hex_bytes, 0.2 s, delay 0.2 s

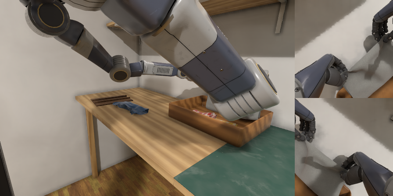R 480 182 692, 36 82 44, 53 -57 63, 1, tips 16 41 122, 21 57 124, 4 58 125, -13 54 122, -27 57 109. L 367 182 850, 53 82 20, -77 57 -30, 0, tips 16 -42 122, 21 -57 125, 4 -56 124, -13 -53 121, -28 -55 109. Base. Camera 1070, 0 27 96, 100 -1 0

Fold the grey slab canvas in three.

7FC7D683A8098087FAFFF8008008008008008008008008008008008008008008007FC82E83D800800800FFF800800800800800800800800800800800800800800800800800800
